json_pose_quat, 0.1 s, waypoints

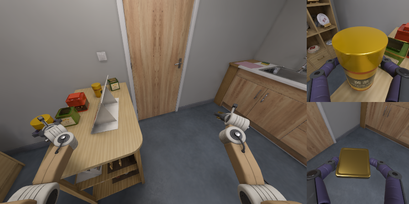R 566 -465 1010, 70 -42 -58, -52 -85 -1, 65, tips 0 -50 146, 0 32 146. L 494 640 1004, 45 82 -34, 88 -48 0, 75, tips 0 51 146, 0 -41 146. Base. Head 0 38. Camera 105 -2 1496, 79 0 -62, 0 -100 0
{"right": {"position": [0.566, -0.465, 1.010], "rotation": [0.122, 0.855, -0.242, 0.443], "gripper": 0.065, "thumb": [0.000, -0.050, 0.146], "index": [0.000, 0.032, 0.146]}, "left": {"position": [0.494, 0.640, 1.004], "rotation": [0.292, -0.707, -0.415, -0.493], "gripper": 0.075, "thumb": [0.000, 0.051, 0.146], "index": [0.000, -0.041, 0.146]}, "base": [0.000, 0.000, 0.000], "head": [0.001, 0.662]}

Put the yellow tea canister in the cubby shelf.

{"right": {"position": [0.566, -0.466, 1.011], "rotation": [0.123, 0.854, -0.242, 0.443], "gripper": 0.050, "thumb": [0.000, -0.017, 0.141], "index": [0.000, -0.010, 0.128]}, "left": {"position": [0.493, 0.640, 1.004], "rotation": [0.292, -0.707, -0.416, -0.493], "gripper": 0.062, "thumb": [0.000, 0.018, 0.141], "index": [0.000, 0.002, 0.133]}, "base": [-0.020, 0.056, 0.101], "head": [-0.004, 0.664]}
